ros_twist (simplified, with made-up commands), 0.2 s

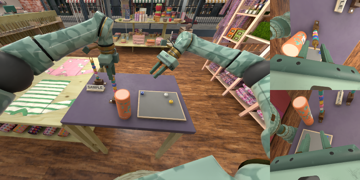R 502 -214 1183, -9 71 -70, 99 14 1, 32. L 531 7 1192, -1 1 -100, 94 -33 -1, 36. Base. Camera 118 -19 1471, 70 -16 -70, -23 -97 0

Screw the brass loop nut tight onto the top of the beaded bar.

right_twist: {linear: {x: 0.000, y: 0.000, z: 0.000}, angular: {x: 0.00, y: 0.00, z: 0.00}}
right_gripper: {position: 0.032}
left_twist: {linear: {x: 0.003, y: -0.001, z: 0.036}, angular: {x: -0.01, y: -0.04, z: -0.03}}
left_gripper: {position: 0.039}
cmd_vel: {linear: {x: 0.000, y: 0.000}, angular: {z: 0.00}}
